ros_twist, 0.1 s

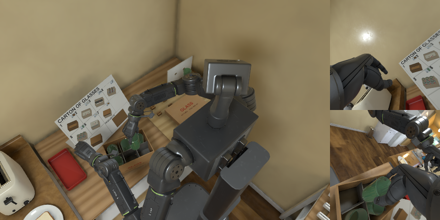R 391 148 1079, -1 -1 -100, -37 93 0, 35, tips 12 5 104, 13 69 106, 6 37 53, -9 35 48, -18 35 43. L 473 378 1157, 69 14 -71, -69 -15 -71, 9, tips 13 -24 104, 13 -55 105, 6 -37 62, -9 -34 56, -18 -33 50. Base. Camera -174 449 2173, 44 -40 -81, -67 -74 0

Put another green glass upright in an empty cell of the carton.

right_twist: {linear: {x: -0.012, y: 0.072, z: 0.001}, angular: {x: 0.05, y: 0.07, z: 0.22}}
right_gripper: {position: 0.020}
right_thumb: {thumb_x: 0.000, thumb_y: 0.000, thumb_z: 0.000}
right_index: {index_x: 0.000, index_y: 0.000, index_z: 0.000}
right_middle: {middle_x: 0.000, middle_y: 0.000, middle_z: 0.000}
right_ring: {ring_x: 0.000, ring_y: 0.000, ring_z: 0.000}
right_little: {little_x: 0.000, little_y: 0.000, little_z: 0.000}
left_twist: {linear: {x: 0.000, y: 0.000, z: 0.000}, angular: {x: 0.00, y: 0.00, z: 0.00}}
left_gripper: {position: 0.009}
left_thumb: {thumb_x: 0.000, thumb_y: 0.000, thumb_z: 0.000}
left_index: {index_x: 0.000, index_y: 0.000, index_z: 0.000}
left_middle: {middle_x: 0.000, middle_y: 0.000, middle_z: 0.000}
left_ring: {ring_x: 0.000, ring_y: 0.000, ring_z: 0.000}
left_little: {little_x: 0.000, little_y: 0.000, little_z: 0.000}
cmd_vel: {linear: {x: 0.000, y: 0.000}, angular: {z: 0.00}}
